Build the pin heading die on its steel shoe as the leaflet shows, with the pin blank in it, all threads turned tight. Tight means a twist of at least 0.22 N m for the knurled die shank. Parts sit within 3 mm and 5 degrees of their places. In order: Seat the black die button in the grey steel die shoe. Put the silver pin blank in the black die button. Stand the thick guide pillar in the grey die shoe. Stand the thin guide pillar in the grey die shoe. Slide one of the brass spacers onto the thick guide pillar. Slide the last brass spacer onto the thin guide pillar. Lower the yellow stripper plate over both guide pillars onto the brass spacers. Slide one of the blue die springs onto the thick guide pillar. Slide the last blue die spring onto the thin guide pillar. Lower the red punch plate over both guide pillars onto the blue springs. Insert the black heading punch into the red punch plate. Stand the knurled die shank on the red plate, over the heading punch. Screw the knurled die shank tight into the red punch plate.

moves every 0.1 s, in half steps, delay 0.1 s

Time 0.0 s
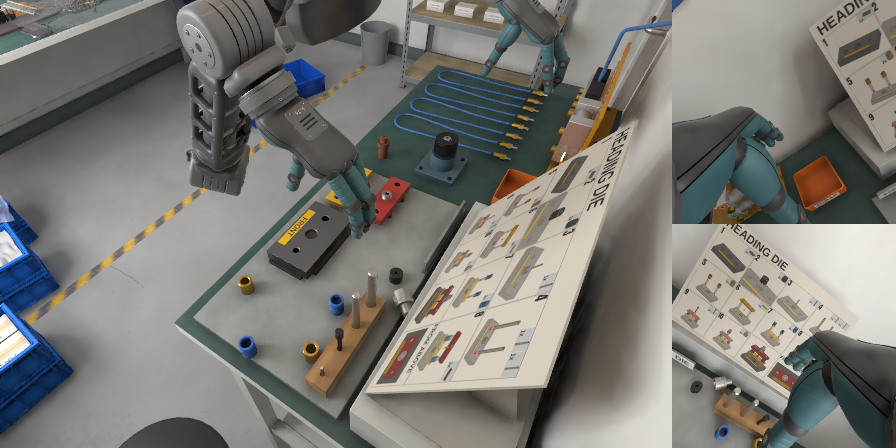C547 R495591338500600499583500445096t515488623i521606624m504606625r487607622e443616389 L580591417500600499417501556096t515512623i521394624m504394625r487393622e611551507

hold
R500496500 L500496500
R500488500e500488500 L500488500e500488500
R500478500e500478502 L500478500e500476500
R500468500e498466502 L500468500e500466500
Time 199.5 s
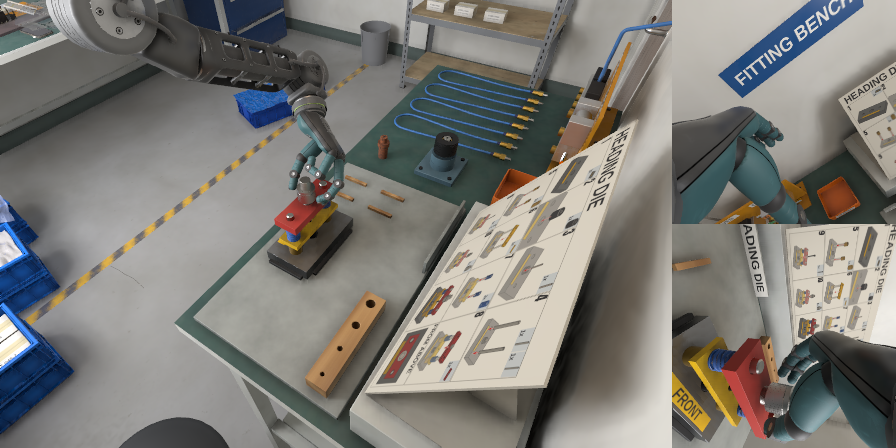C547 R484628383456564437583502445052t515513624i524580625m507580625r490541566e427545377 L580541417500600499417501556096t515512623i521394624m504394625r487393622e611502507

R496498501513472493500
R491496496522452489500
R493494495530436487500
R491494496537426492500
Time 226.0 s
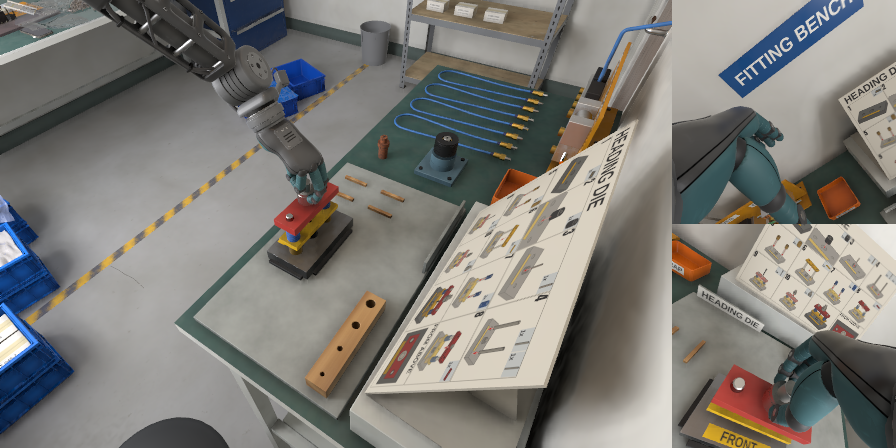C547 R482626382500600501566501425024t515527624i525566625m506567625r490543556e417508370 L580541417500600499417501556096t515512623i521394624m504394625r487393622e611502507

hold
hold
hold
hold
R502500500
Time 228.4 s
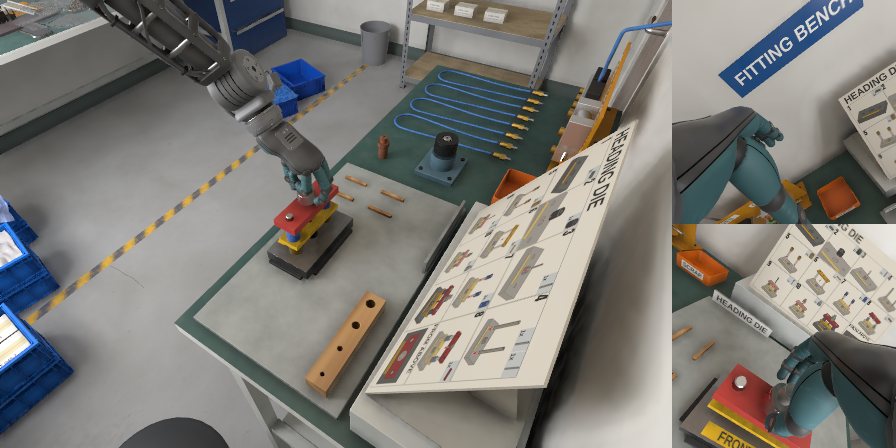C547 R483626382501600500592499460044t515517625i524576625m506576625r490540566e413503374 L580541417500600499417501556096t515512623i521394624m504394625r487393622e611502507

R498500500500438500500e507486496
R498500498502464500500
R498500500502480500500
R502500500500484500500
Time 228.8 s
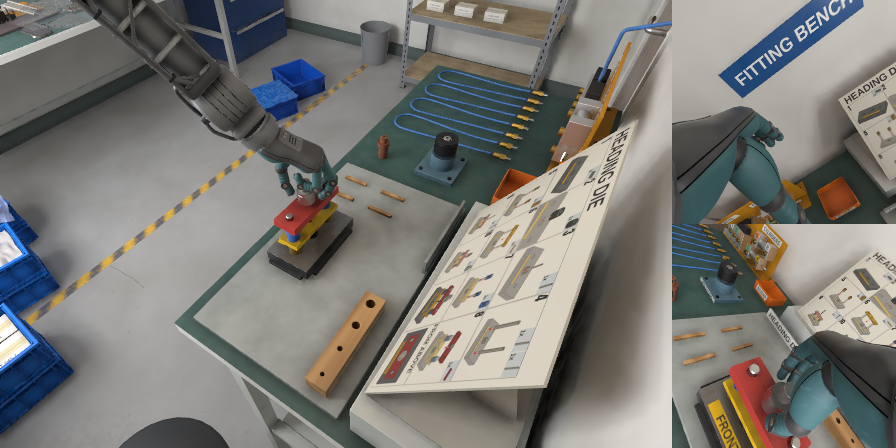C547 R483626382501600501600499498044t515517625i524576625m506576625r490540566e413501374 L580541417500600499417501556096t515512623i521394624m504394625r487393622e611501507

R500500500500484500500
R500500498498484500500
R500500498500484500500
R500500498502484500500
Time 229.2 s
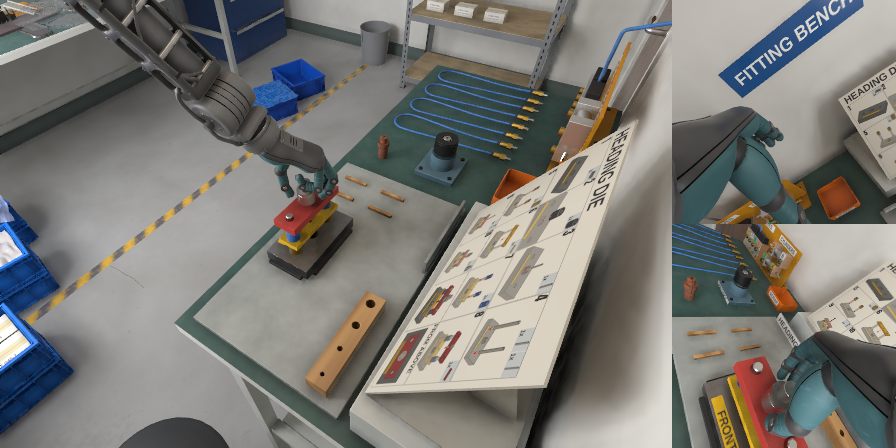C547 R483626382500600499600500509044t515517625i524576625m506576625r490540566e414501373 L580541417500600499417501556096t515512623i521394624m504394625r487393622e611501507

R500500500502484500500
R500500502502484500500
R500500502500484500500
R500500500500484500500
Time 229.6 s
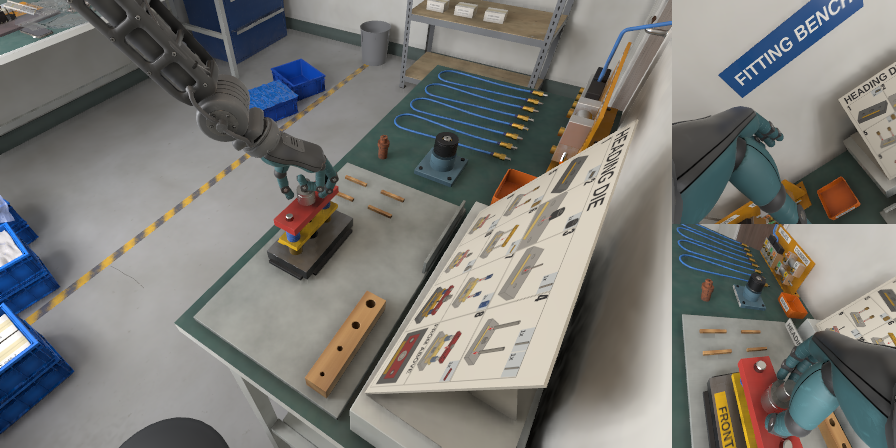C547 R483626382500600500598500521044t515517625i524576625m506576625r490540566e419499369 L580541417500600499417501556096t515512623i521394624m504394625r487393622e611501507

R500500500500484500500
R500500500500484500500
R502500500500476500500
R502500500500464500500e520498487
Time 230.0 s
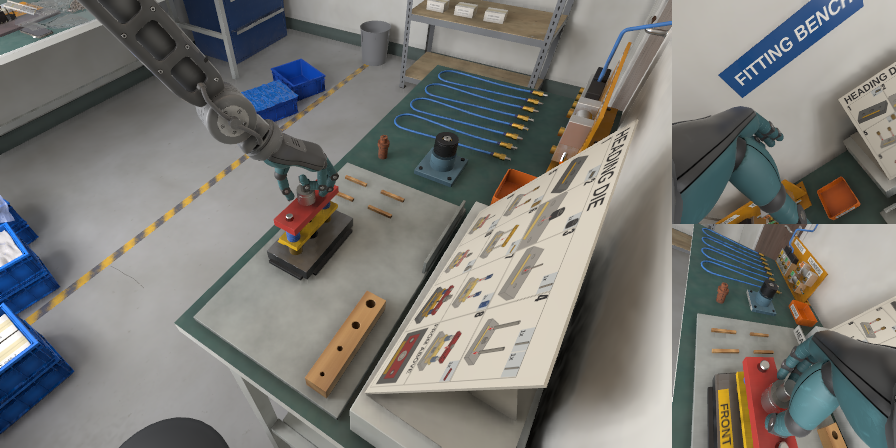C547 R483626382500600500594500533044t515517625i524576625m506576625r490540566e423498367 L580541417500600499417501556096t515512623i521394624m504394625r487393622e611501507

R500500500500458500500
R500500500500458500500
R500500500500458500500
R500500500502446500500
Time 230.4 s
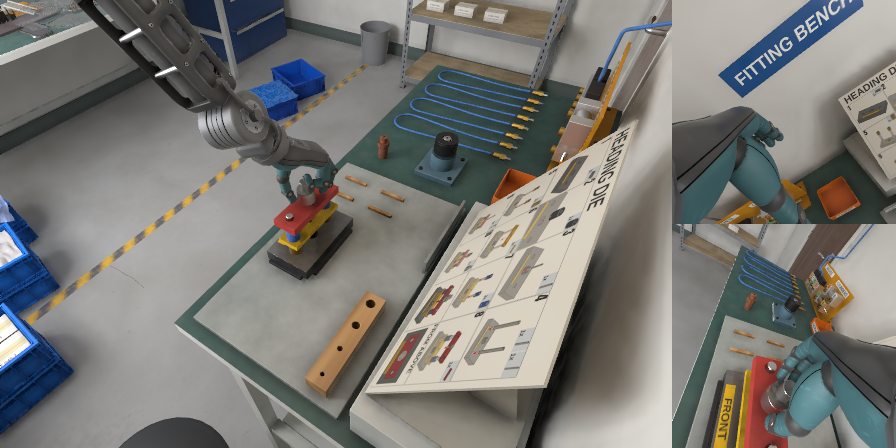C547 R483626382500600500580500560044t515517625i524576625m506576625r490540566e427498364 L580541417500600499417501556096t515512623i521394624m504394625r487393622e611502507

R500500502502426500500
R500500502500412500500
R500500500500402500500
R500500498498394500500
